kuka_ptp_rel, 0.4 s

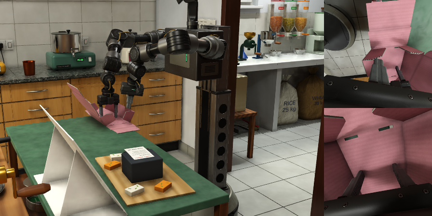R joints 96 -7 -126 69 -57 19 80, 570 -13 15, 0 0 -100, -100 1 0, 70. L joints 103 30 -113 109 -53 5 61, 517 134 103, 7 -31 -95, 95 -28 16, 0. Torso joints 697. Base. Camera 1336 1938 618, -47 -84 -26, -87 49 0

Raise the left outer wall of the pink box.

R: GRIP(70.5)
L: PTP_REL {A1 2.39, A2 2.38, A3 -2.54, A4 7.83, A5 1.38, A6 -7.20, A7 -12.17}
L: GRIP(15.0)
